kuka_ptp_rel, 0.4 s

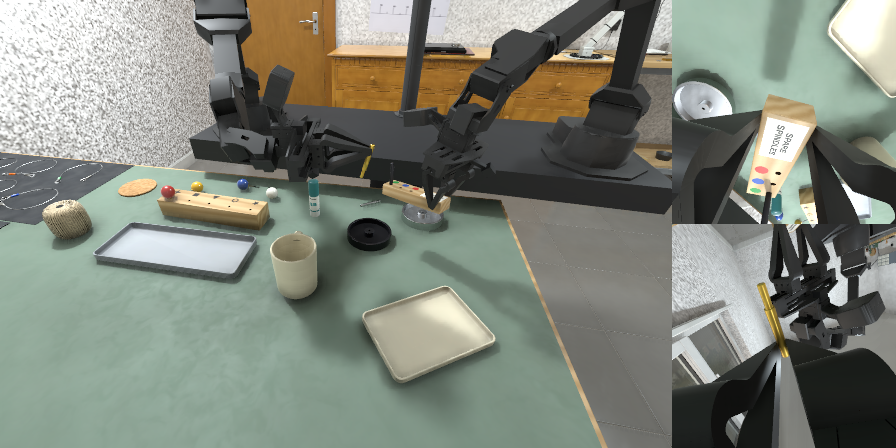R joints 28 43 80 102 74 -121, 472 -33 259, -15 99 2, -99 -15 7, 6. L joints 44 32 81 10 61 -82, 402 95 147, -3 -18 -98, 85 -52 7, 35. Camera 913 41 443, -78 -21 -59, -26 97 0

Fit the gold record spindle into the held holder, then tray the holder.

R: PTP_REL {A1 -0.59, A2 4.00, A3 2.44, A4 2.13, A5 15.63, A6 -14.51}
R: GRIP(0.9)
L: PTP_REL {A1 2.40, A2 1.78, A3 -5.82, A4 -1.50, A5 3.05, A6 2.82}
L: GRIP(30.5)
